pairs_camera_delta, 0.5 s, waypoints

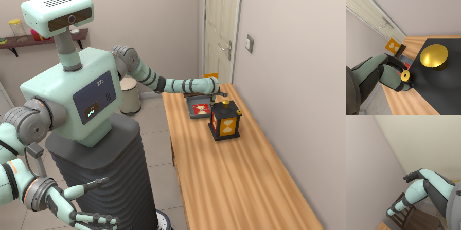R -123 165 484, 91 -6 40, 36 57 -74, 81, tips 13 -10 103, 18 89 104, 3 90 105. L 217 -66 1377, 6 77 64, -17 64 -75, 34, tips 13 -16 104, 19 -63 105, 6 -63 105. Base. Camera 1008, -6 -77 -63

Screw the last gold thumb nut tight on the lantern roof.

R: position x=+0 y=+0 z=+0 | L: position x=+0 y=+0 z=+0 rotation rx=+0.0 ry=+0.0 rz=+0.1 grip=-25 thumb thumb_x=+1 thumb_y=-11 thumb_z=-1 index index_x=+1 index_y=+7 index_z=+0 middle middle_x=+0 middle_y=+7 middle_z=+0 | base forward=+0 left=+0 turn_left=+0.0
